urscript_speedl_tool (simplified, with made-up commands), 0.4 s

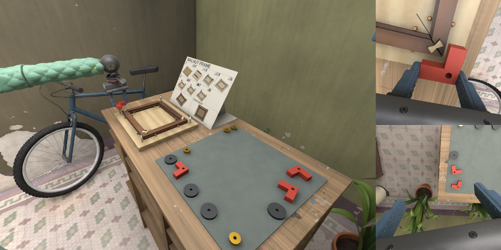R 318 36 248, 0 100 0, -77 0 64, 110. L -385 430 907, 0 100 0, -83 0 -56, 55. Base. Camera 519, -1 54 84, 100 3 0

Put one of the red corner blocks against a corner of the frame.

right: speedl(in_tool([0.000, 0.000, 0.000, 0.00, 0.00, 0.00]), a=5)
right: rq_move(0)
left: speedl(in_tool([0.001, 0.002, 0.019, 0.00, 0.00, 0.00]), a=5)
left: rq_move(149)
set_base([0.000, 0.000, 0.000])
